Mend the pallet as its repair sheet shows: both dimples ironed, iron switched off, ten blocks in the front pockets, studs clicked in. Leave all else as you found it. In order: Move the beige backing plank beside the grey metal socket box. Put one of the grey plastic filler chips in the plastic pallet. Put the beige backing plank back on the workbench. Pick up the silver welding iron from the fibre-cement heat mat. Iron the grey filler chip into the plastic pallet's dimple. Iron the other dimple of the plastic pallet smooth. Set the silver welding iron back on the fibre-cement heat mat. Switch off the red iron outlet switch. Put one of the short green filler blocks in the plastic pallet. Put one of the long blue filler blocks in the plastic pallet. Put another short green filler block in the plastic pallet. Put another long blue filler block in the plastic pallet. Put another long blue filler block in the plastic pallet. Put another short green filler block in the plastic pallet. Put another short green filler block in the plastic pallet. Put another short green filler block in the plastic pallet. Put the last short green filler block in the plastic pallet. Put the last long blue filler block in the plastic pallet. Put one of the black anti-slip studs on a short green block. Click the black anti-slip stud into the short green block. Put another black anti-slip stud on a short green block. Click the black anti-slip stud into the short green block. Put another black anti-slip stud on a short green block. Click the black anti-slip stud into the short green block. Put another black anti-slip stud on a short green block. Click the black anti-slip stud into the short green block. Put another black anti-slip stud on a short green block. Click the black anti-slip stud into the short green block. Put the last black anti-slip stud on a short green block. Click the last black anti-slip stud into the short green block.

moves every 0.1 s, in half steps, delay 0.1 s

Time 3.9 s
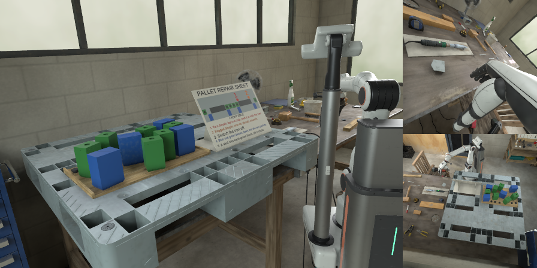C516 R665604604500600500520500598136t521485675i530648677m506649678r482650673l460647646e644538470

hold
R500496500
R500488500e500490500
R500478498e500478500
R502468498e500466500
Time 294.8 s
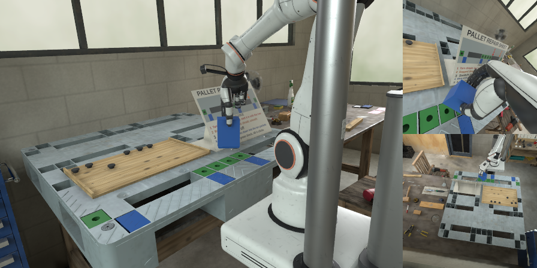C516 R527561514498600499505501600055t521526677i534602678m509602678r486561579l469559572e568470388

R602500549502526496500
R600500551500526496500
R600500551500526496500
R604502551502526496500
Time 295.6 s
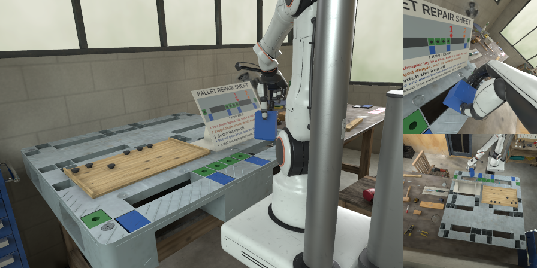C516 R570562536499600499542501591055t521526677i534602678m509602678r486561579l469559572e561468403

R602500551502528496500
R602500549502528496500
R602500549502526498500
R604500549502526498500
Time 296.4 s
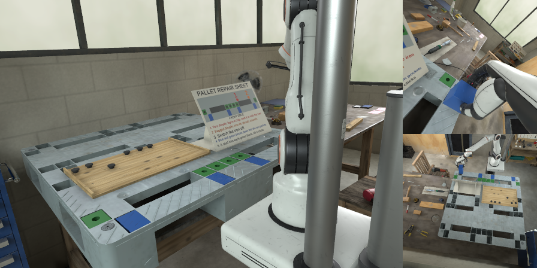C516 R613565557499600499573501568055t521526677i534602678m509602678r486561579l469559572e568473434

R510520504502504498500
R500512498
R500504500
R500502498500500498500
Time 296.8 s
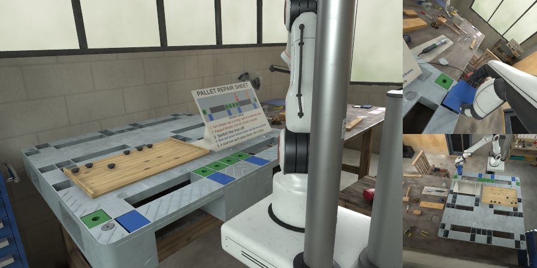C516 R615568558499600500574500567055t521526677i534601678m509602678r486561579l469559572e569474436

hold
hold
hold
hold
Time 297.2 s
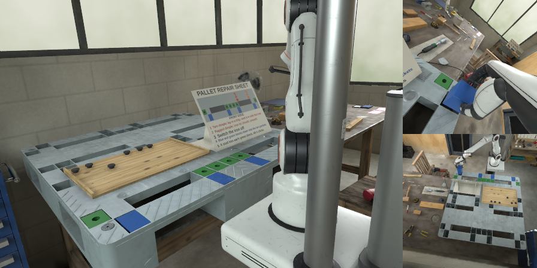C516 R615568558500600500574500567055t521526677i534601678m509602678r486561579l469559572e569474436

hold
Rt502519496i499491498
R496496498
hold
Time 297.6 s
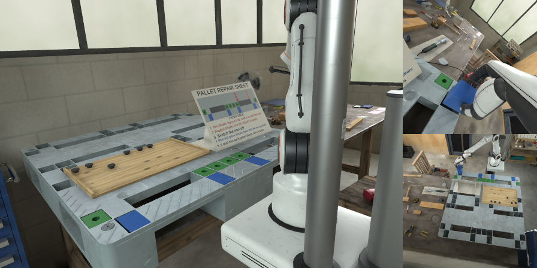C516 R615568558500600500574500567055t521526677i534601678m509602678r486561579l469559572e569474436

Rt502522496i499490498m499490497
R500498498t502523496i499489498m499489497
Rt502524496
R500500498
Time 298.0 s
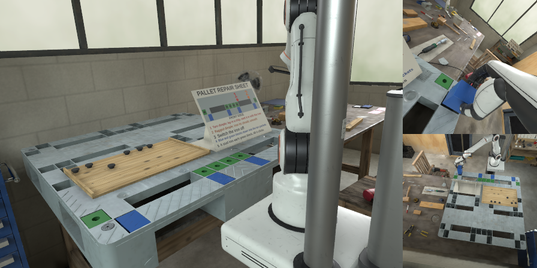C516 R614568558500600500574500567055t521526676i534602678m509601678r486561579l469559572e569474436

R500510498500498498500
R500522498500498496500
R498528500t502522496
R498530500
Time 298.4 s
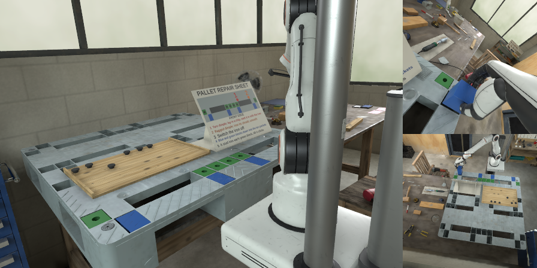C516 R615572558502600500574499568054t521526676i534602678m509602678r486561579l469559572e569474437

R500544498
R500556496
R500568498
R498574498
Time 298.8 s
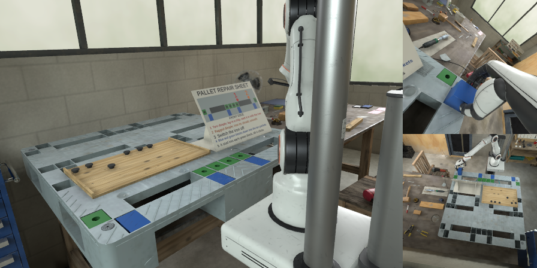C516 R614583558501600499574499568055t522526676i534602678m509601678r486561579l469559572e569476440

R498566498
R498552498t501517497i499491498m500492497
R500528498502500498500t500507499i500497499m500497499
R500512496t500499500i500501500m500501500
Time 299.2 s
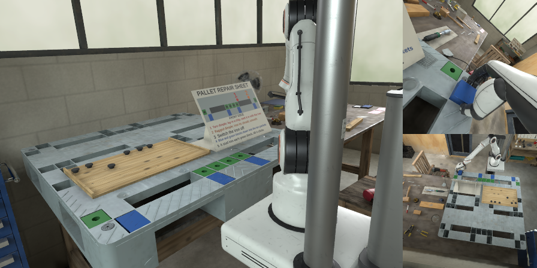C516 R614596558502600499574499568055t522526676i534602678m509602678r486561579l469559572e571478446

R500504496t500499500
Rt500498500i500502500m500501500
Rt500497500i500502500m500502500
Rt500494500i500506500m500506500r500499501l500499501
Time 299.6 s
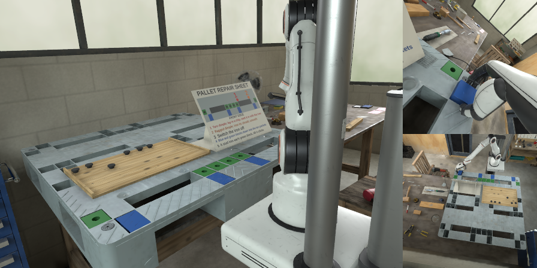C516 R615597558502600500574499568059t522525676i534605678m509604678r486561579l469559572e571479447

Rt500490501i500509500m500510500r500498506l501498505
Ri500507500m500507500r500498505
Rt500490501r500498509l501498508
R498502494t499492500l500499505
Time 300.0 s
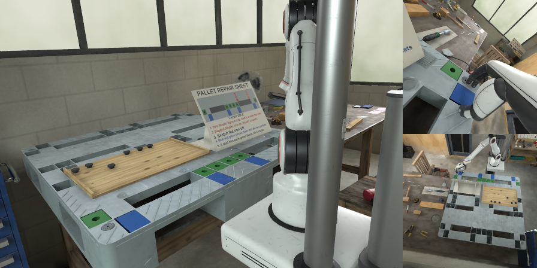C516 R615597558502600500574499568073t522519677i534613678m509613678r486559585l469557577e571479446

R494482494500500500500t500499500r500499507l500500504
R488460492500498502500t500504500i500497500m500496500r500499505l501499504
R472438485500496502500t500511500i500491500m500491500
R453436471500494502500t500513500i500488500m500487500r500500501
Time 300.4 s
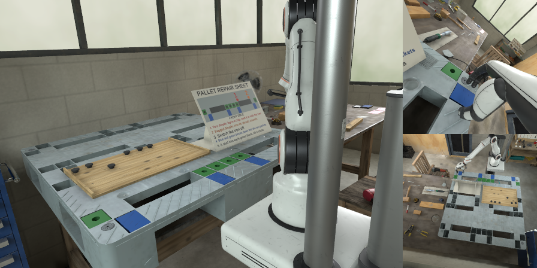C516 R612590556501600500573500569069t521519677i534610678m509609678r486557594l470555584e569476442

R431458460500492502500t500512500i500494500m500494500
R412484451500490502500t500510500i500494500m500495500
R404498447498490500500t500506498i499495499m500495498r500500499l500501499
R404500445498490500500t500500499i500497500m500498500r499500500l500501500
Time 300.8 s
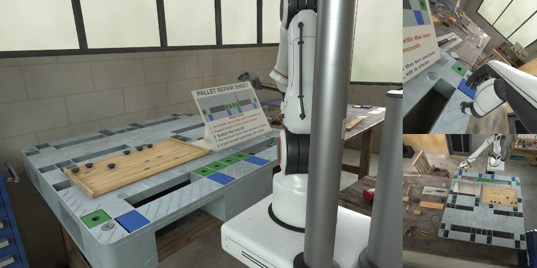C516 R597584548501600501569499573048t522532677i534601678m509600678r486557594l470555584e565472432

R402502445498490502500t500502500i500499500m500499500
R402500447498488502500t501511499i500495499m500495499r500501497l501500498
R402500447498488502500t500500501i500501500m500501500r501500500l501500501
R402500445498488504500t499498500i500502500m500502500r500500501
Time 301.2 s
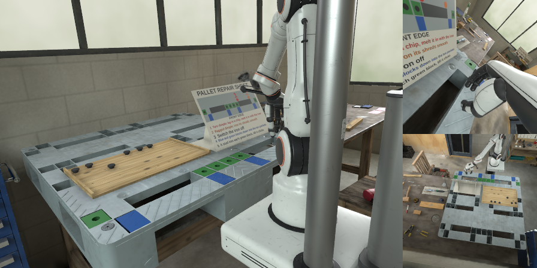C516 R577584537501600501563498578036t522538676i533596677m509596677r486557592l470556583e561469419

R404502447496488504500t499495501
R404502447496490502500
R402500447498490502500
R402500447498488502500
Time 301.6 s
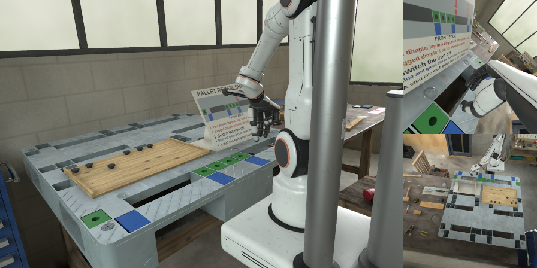C516 R556584526501600501557498582045t521534677i534599678m509599678r486557594l470556585e560468409

R404502447496488504500
R404502447496488504500
R402500449496488502500
R400502449496488502500
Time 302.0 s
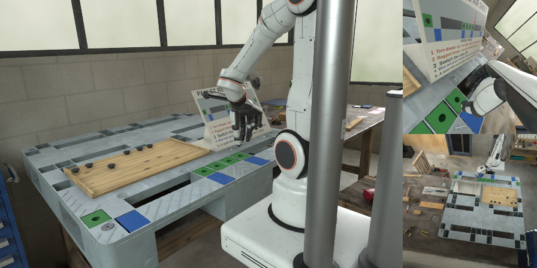C516 R535584515501600502550498587045t521534677i534599678m509599678r486557594l470556585e562468403

R399502457496488504500
R397502463496488504500
R393502475496488502500
R392502485496486502500
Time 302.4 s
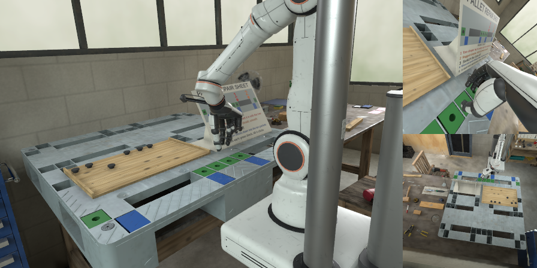C516 R511584506501600501542498591045t521534677i534599678m509599678r486557594l470556585e560468406

R390500495498486502500
R392500505498488504500
R392500515498488504500
R395500523498488502500
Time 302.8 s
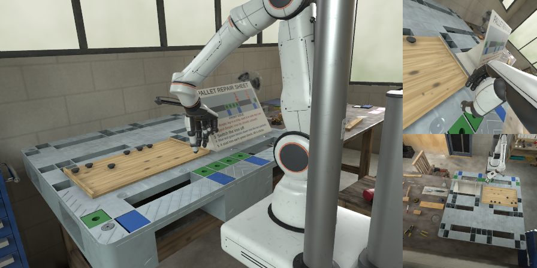C516 R488584506501600501533499594045t521534677i534599678m509599678r486557594l470556585e549469415

R395500531498488502500
R397500535500488504500
R401498537500488504500
R401498537500488502500
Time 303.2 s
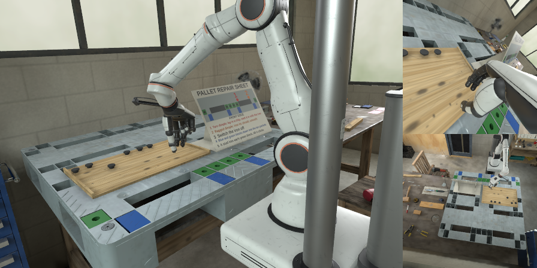C516 R465584514501600500525500597045t521534677i534599678m509599678r486557594l470556585e535474425

R401498539500490502500
R397500539502488504500
R399498537502488504500
R401498537502488504500
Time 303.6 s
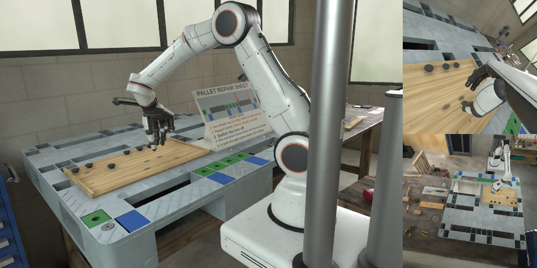C516 R446585521502600499518500598045t521534677i534599678m509599678r486557594l470556585e524480431

R401498537502490504500
R401500537502490504500
R403504537502488504500
R411510535502490502500
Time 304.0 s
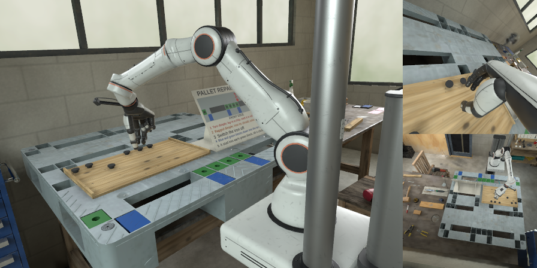C516 R424585529501600500510500599045t521534677i534599678m509599678r486557594l470556585e510492439

R435514526502492502500
R460514515
R480510509
R490506504500498504500
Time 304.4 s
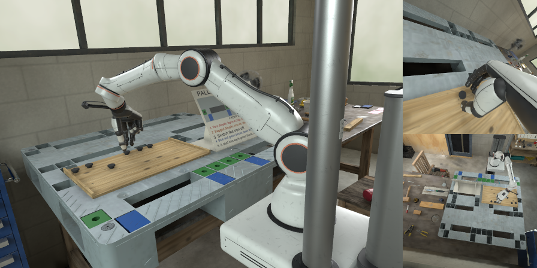C516 R411588534502600500506500600045t521534677i534599678m509599678r486557594l470556585e500505445

R496500502
hold
R502498500
hold
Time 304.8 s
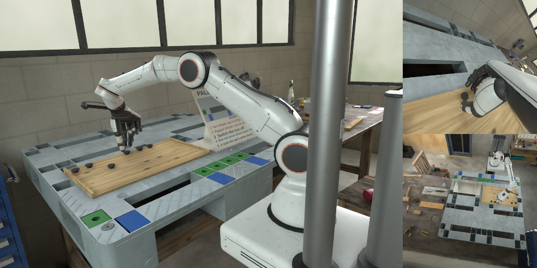C516 R410588534500600500505500600045t521534677i534599678m509599678r486557594l470556585e499507445

hold
hold
hold
R504498500
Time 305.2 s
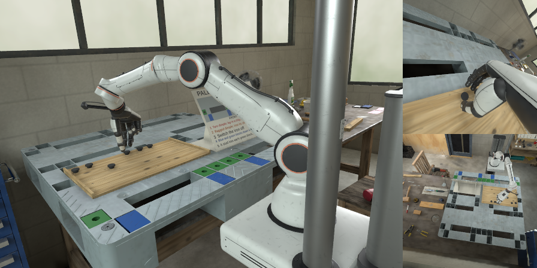C516 R410588534500600500505500600045t521534677i534599678m509599678r486557594l470556585e499506445

R506498502
hold
hold
R504498500
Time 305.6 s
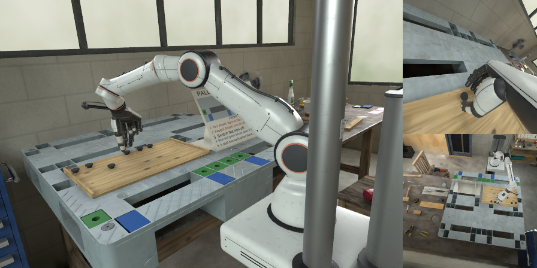C516 R410589534500600500505500600045t521534677i534599678m509599678r486557594l470556585e499506445

hold
R504498500
R506508502
R508520502
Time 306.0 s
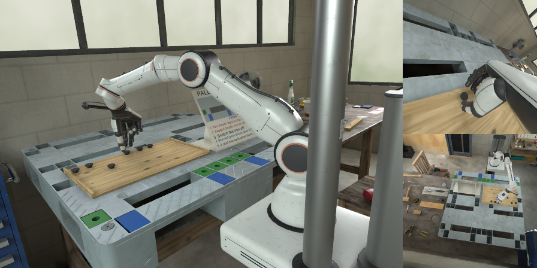C516 R410589534500600500505500600045t521534677i534599678m509599678r486557594l470556585e500506445

R506526502
R504524500t500504500i500499500m500498500
R504516500t500509500i500493500m500493500
R504510500t500513500i500489500m500489500
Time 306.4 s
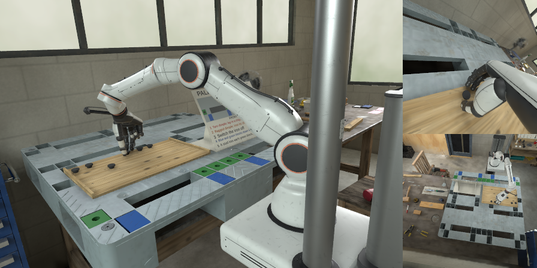C516 R411595535500600500505500600038t521538677i534597678m509596678r486557594l470556585e499507446

R502502500t500511500i500489500m500488500
Rt500505499i500496500m500495500
Rt500501499
Rt501506498i499498499m500499499r500500499l500500499
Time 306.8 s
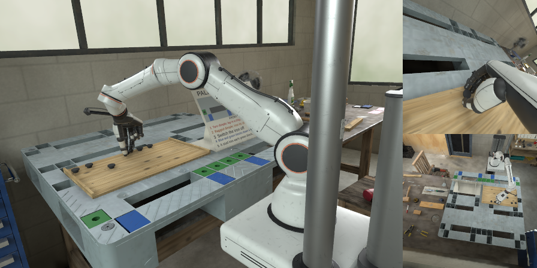C516 R411595535500600500505500600024t521543677i534589678m509588678r486557594l470556585e499507446

R504500500t501511497i499496498m500497498r500500496l500500496
R508484498t502515497i499495499m500495498l501500496
R516462498t501513497i499494499r500500496l501501496
R540446491502502500500r500500496l501501496
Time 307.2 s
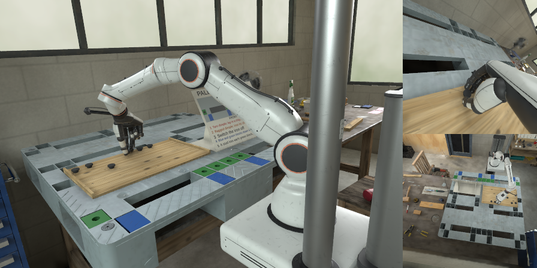C516 R412593535500600500505500600022t521546676i534590678m509588678r486557590l470556581e499507446

R568448484500506500500t501511497i499493498r500501496
R591466479500506500500r500501496l500501497
R605486477500506500500r500501496l500501497
R611498473498508500500
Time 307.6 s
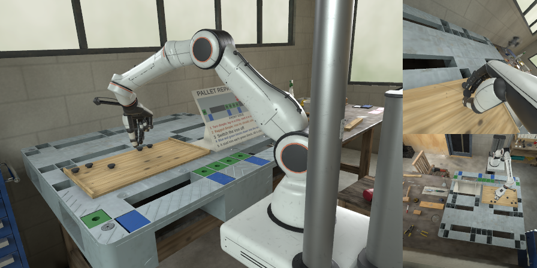C516 R430584530499600501509499600021t521546676i534589678m509588678r486558585l469558576e513490439

R609498473498508498500r500501496l500501497
R609498475498508498500
R609498475498508498500
R611498475500508498500r499502498l500501498
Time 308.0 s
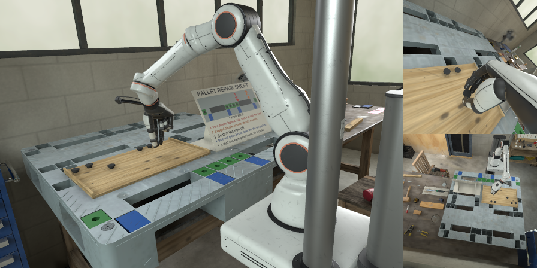C516 R450585525499600500514500599021t521546676i534589678m509588678r486558581l469559574e524481434

R609498475500508498500
R611500473498508496500
R609498473498508496500
R609498475498508498500
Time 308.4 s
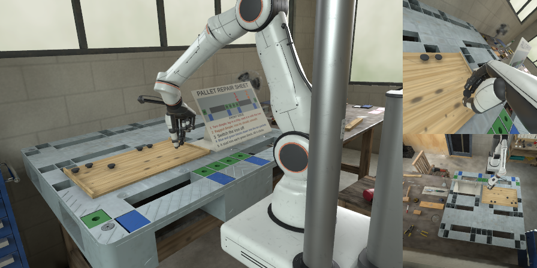C516 R474585520499600500519500598021t521546676i534589678m509588678r485560580l468560572e539473425

R609498477500508498500
R609498479500508498500
R610498485498508498500
R612498497498508498500
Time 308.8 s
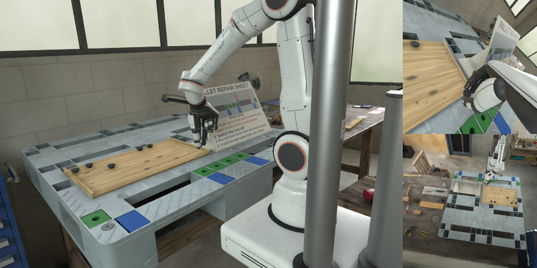C516 R497584515499600501524500597021t521546676i534589678m509588678r485560580l468560572e552469415

R612500507500508496500
R611498519500510496500
R607498529500510498500
R603498541500508498500
